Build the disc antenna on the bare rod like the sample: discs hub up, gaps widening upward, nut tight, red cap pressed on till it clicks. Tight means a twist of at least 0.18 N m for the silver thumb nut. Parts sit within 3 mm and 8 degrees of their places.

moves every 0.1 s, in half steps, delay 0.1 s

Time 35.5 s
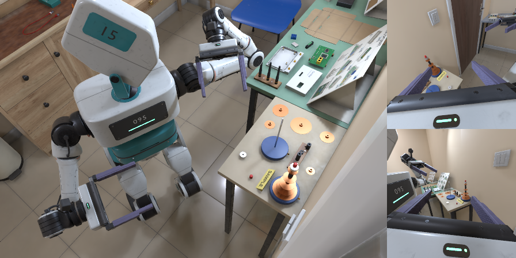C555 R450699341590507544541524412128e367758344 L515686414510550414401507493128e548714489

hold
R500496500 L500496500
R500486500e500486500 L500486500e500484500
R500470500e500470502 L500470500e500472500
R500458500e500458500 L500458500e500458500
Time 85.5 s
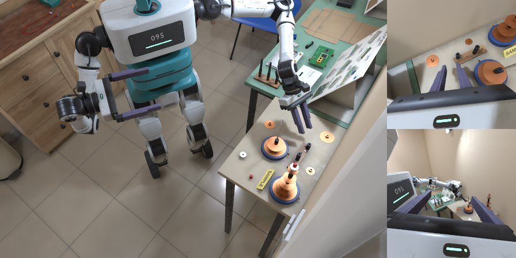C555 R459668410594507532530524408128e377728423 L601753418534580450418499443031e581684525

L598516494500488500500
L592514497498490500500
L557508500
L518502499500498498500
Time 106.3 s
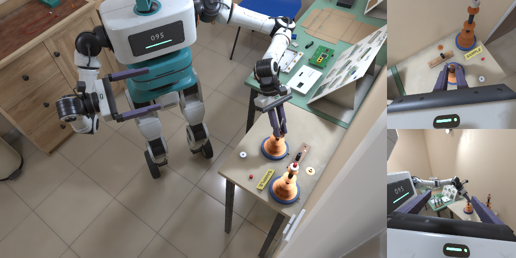C555 R459668410594507532530524408128e377728423 L568735403525586455413500451032e579691502

L500500500
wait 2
L485482526
L475466551500500500503
L491466567498508500503
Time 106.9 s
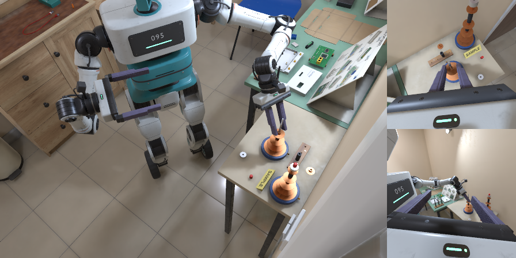C555 R459669410594507532530524408128e377728423 L566732407525586455413500451032e579691503

L515478569498520500503
L538490553496528499503
L553502525496532499503
L563514490496532499500
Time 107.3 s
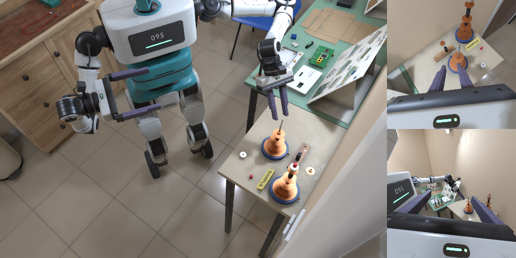C555 R459668410594507532530524408128e377728423 L570728419518584450406500465035e582680522

L566522460494532499500
L558532443494532499500
L546538433494530499500e502534454
L529544426496528499500
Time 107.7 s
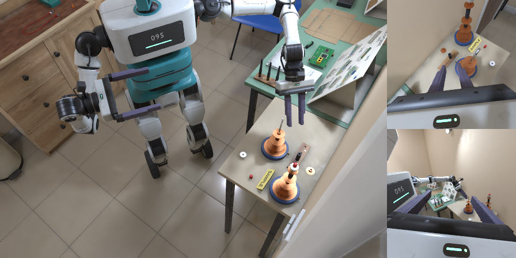C555 R459668410594507532530524408128e377728423 L584735408504582443400499491035e582681522

L513550421496524497500
L504554419496522497500
L501550425496520497500
L498532453496512497500
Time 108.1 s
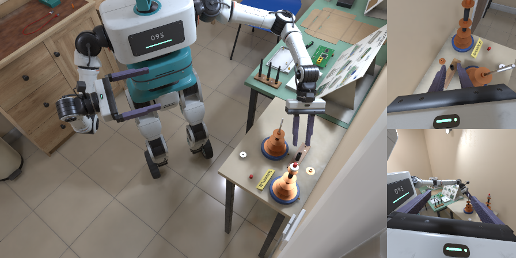C555 R459668410594507532530524408128e377728423 L587744393495581441400499507035e580689509

L497510483498504500500
L498500500
hold
hold
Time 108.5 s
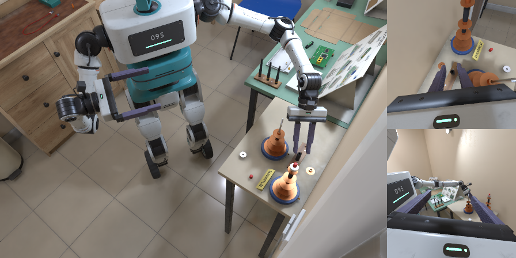C555 R459668410594507532530524408128e377728423 L586747389493580440401500511035e579693504

hold
L500522500
L500544500
L498542500
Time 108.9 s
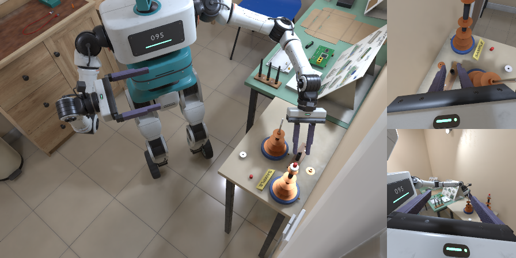C555 R459668410594507532530524408128e377728423 L586750389493580440401500511035e578693504

L500526500
L500512500
L500504500
hold
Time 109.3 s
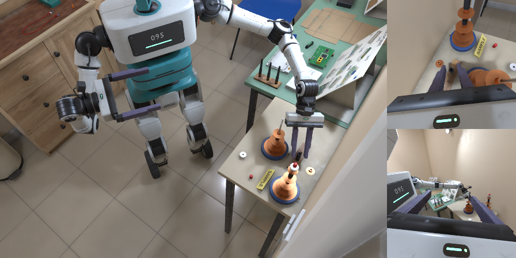C555 R459668410594507532530524408128e377728423 L586755389493580440401500511035e577696503

L500500500500500498465
hold
L500498500500500500500
hold
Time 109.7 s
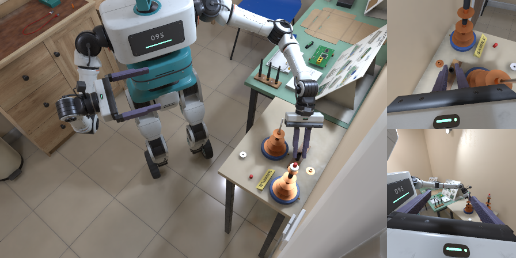C555 R459668410594507532530524408128e377728423 L586755389494580441401501511015e577696503

hold
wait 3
L502472500
L502440500
L502416502500496500500
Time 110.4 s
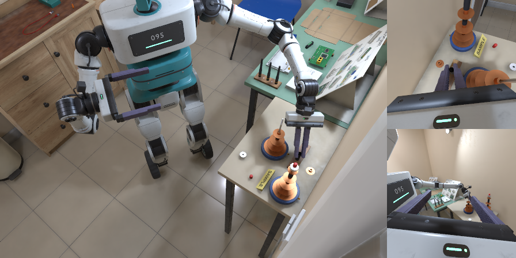C555 R459668410594507532530524408128e377728423 L586751389494580440401500511014e578693504

L500408502500492500500
L497404504500490500500
L491404507500488500500
L480408511500482500500
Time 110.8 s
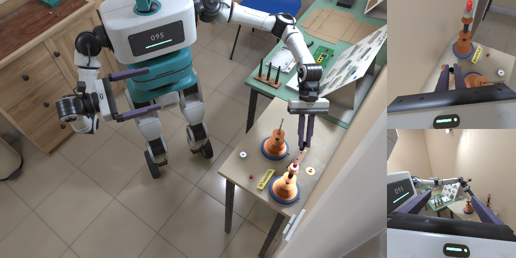C555 R459668410594507532530524408128e377728423 L586733390497580440400501506014e580688504

L469412513502476500500
L461414514502474502500
L457418515500474502500
L454428523500474500500
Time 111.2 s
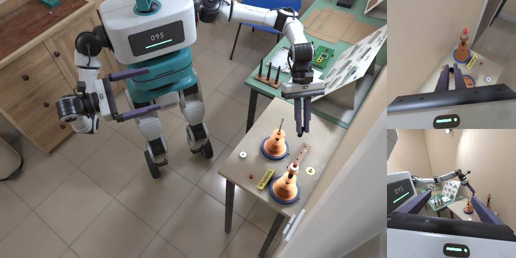C555 R459668410594507532530524408128e377728423 L580714393507580440401500489014e581683504

L454440531500472500500
L456462541500470500500
L462486546502470500500
L477506531502480500500
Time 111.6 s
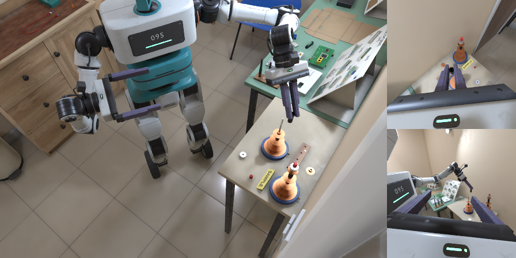C555 R459668410594507532530524408128e377728423 L570701399520579442405500468014e582679502

L492518511
L500516502
L500506500
hold
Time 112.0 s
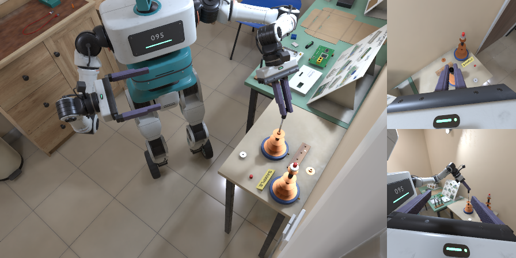C555 R459668410594507532530524408128e377728423 L567703404525580445408501460014e582680502

hold
L500504500
L500510500
L500514500
L500514500
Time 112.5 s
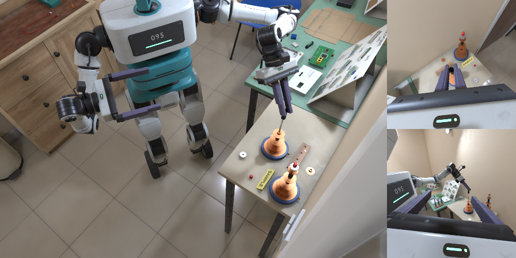C555 R459668410594507532530524408128e377728423 L567704404524580445408500460014e582680502

L500510500
hold
hold
hold
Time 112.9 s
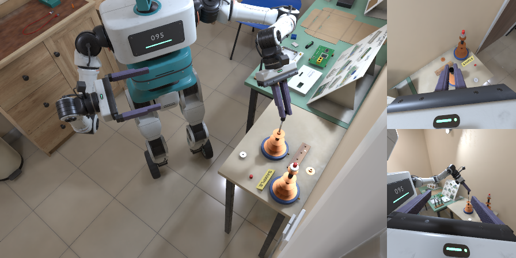C555 R459668410594507532530524408128e377728423 L567706404524580445408500460014e582681503

L500534500
L500568500
L500584500
L500576500e499512520
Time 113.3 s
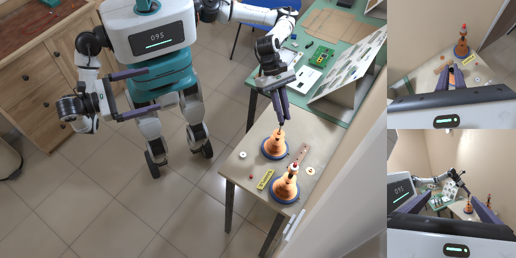C555 R459668410594507532530524408128e377728423 L567715404525580445408501460014e581683505

L500554500
L500528500500500500520
hold
hold
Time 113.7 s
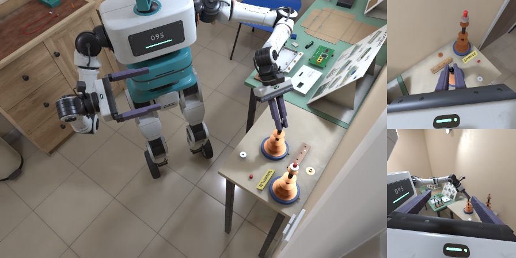C555 R459668410594507532530524408128e377728423 L567725404524580445408500460014e581685508

hold
L500500500
hold
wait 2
L487482528
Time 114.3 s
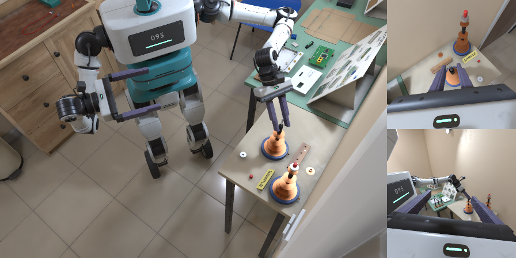C555 R459668410594507532530524408128e377728423 L567725403524580445408500460034e581685508

L482466556500502500497
L507482564498512500500
L539514559498522502500
L559534545498530502500
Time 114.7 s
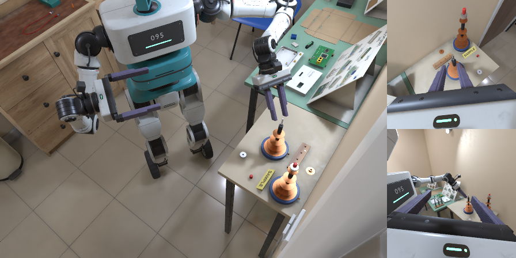C555 R458668410594507532530524408128e377728423 L567722414521579443406500465034e582680518

L567542526498532500500
L563550488498524500500
L554556454498512500500
L542558430500506500500
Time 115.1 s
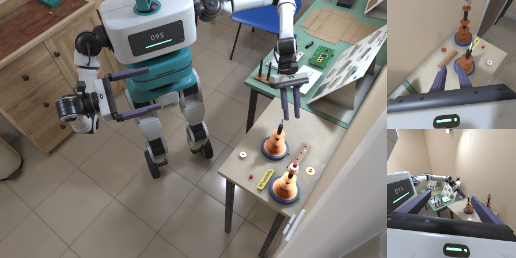C555 R459668410594507532530524408128e377728423 L581732416510579439401500484031e580671533

L534554421500504500500
L530552418498504500500
L530552418498504498500e495548420
L531554416500504498500e488548415
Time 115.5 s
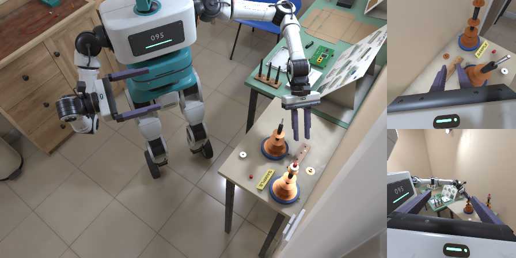C555 R459668410594507532530524408128e377728423 L589744399507578438401499488031e581684518

L531552416500504498500e481548410
L530554418500504500500e475540409
L528546422498504500500
L515528450498502498500
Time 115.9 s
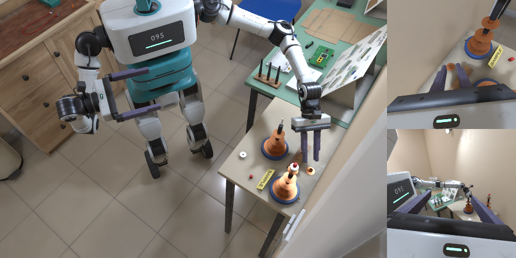C555 R459668410594507532530524408128e377728423 L597756379504578438400499492031e576695494

L503510482
hold
hold
hold
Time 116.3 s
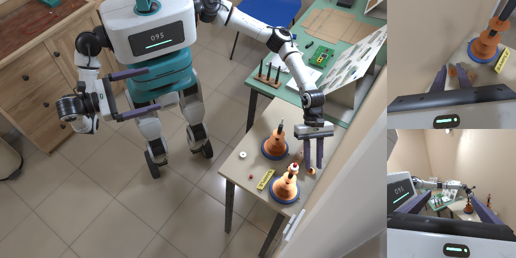C555 R459668410594507532530524408128e377728423 L597757377505578438400500492031e575696492

hold
L500518498
L501536496
L498534498
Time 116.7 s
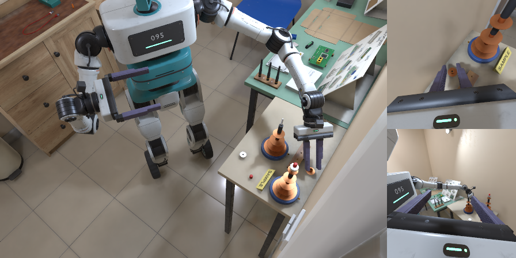C555 R459668410594507532530524408128e377728423 L597761377505578438400500492031e574698490

L500518500
L500506500
hold
hold
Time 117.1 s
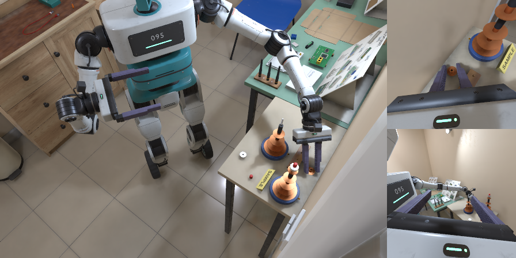C555 R459668410594507532530524408128e377728423 L597764377505578438400500492031e573699490

L500500500500500500469
hold
hold
hold
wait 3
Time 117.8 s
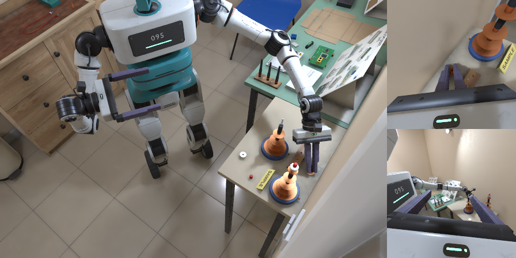C555 R459668410594507532530524408128e377728423 L597764377505578438400500492013e573699490

hold
L500470500
L498440502
L494424511500496500500
L488422522500494500500
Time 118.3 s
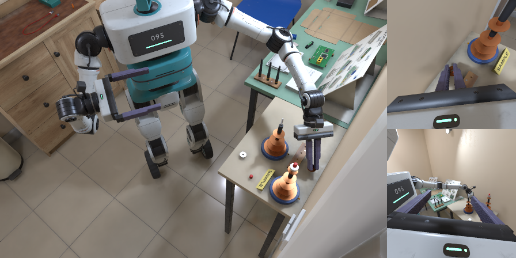C555 R459668410594507532530524408128e377728423 L597755377505578437400500492013e575696491

L482418532500492500500
L477418539502490502500
L475416540502490502500
L475416540500490500500
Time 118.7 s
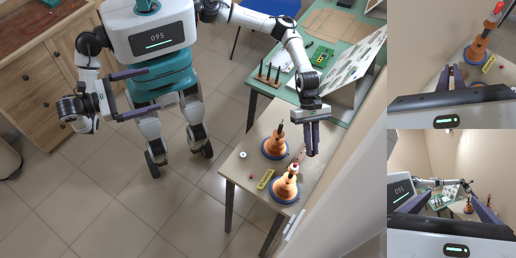C555 R459668410594507532530524408128e377728423 L593737385510578438401500484013e579689500

L475416540500490500500
L475416540500490500500
L475416540502490502500
L473418540502490502500
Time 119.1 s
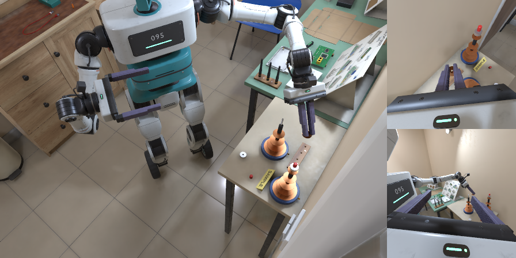C555 R459668410594507532530524408128e377728423 L587719394515577439403501477013e582682508

L457432537502488502500
L437450534500484500500
L421476525500480500500
L416498514502482500500
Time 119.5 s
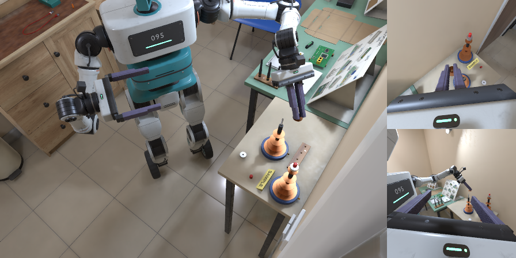C555 R459668410594507532530524408128e377728423 L577706402522577440406500466013e583678511

L446514505502488500500
L482520501
hold
L500504500
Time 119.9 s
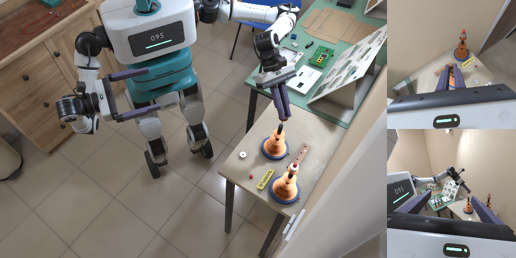C555 R459668410594507532530524408128e377728423 L567709403526578443409500459013e582679505

hold
hold
L502506500
L502512502
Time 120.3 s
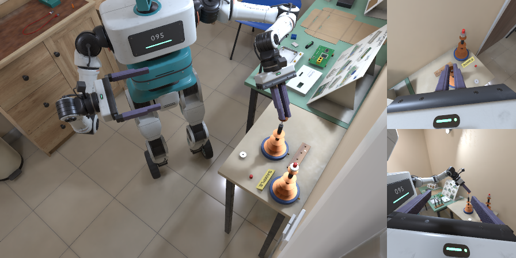C555 R459668410594507532530524408128e377728423 L567709403526578443409500459013e582680506

L500516502
L500514500
L500508500
hold
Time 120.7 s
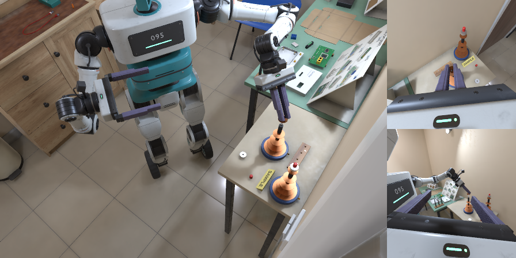C555 R459668410594507532530524408128e377728423 L567712404526578443409500459013e582680507

hold
hold
L500526500
L500548500
L500544498
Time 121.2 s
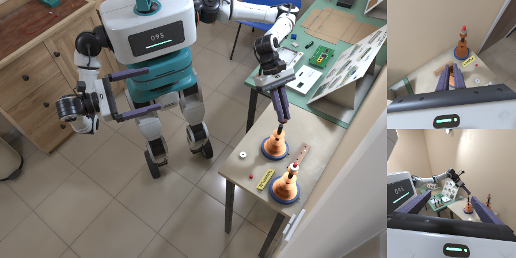C555 R459668410594507532530524408128e377728423 L567714404525578443409500459013e582681507

L500524500500502500519
L500510500
L500504500500500500500
hold
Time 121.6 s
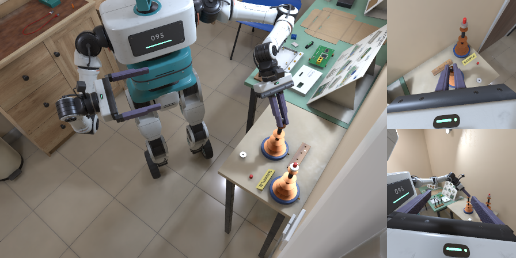C555 R459668410594507532530524408128e377728423 L567720403525578443408500460032e582683509

hold
hold
L487480528500500500513
L473466552502498502500
